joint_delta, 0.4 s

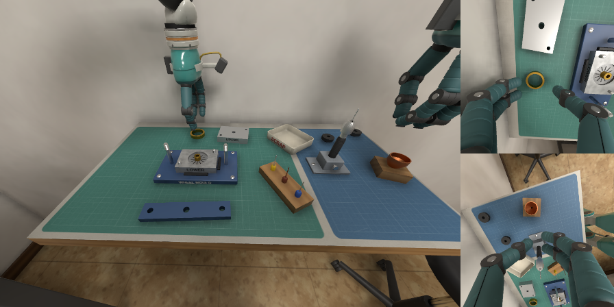R joints 66 74 -53 113 88 -90 -112, 417 -282 133, -1 1 -100, -97 26 1, 13, tips 0 -16 145, 12 14 146, -12 15 147. L joints 98 35 -97 70 -79 68 -129, 552 88 59, 2 0 -100, -100 2 -2, 49, tips 0 34 145, 12 -33 146, -12 -33 146. Torso joints 477. Base. Head 0 40. Camera 193 0 240, 76 0 -64, 0 -100 0

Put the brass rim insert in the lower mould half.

R500501499500499500500501t500500500i500500500m500500500 L492495499491497495496501t500500500i500500500m500500500 B500500500
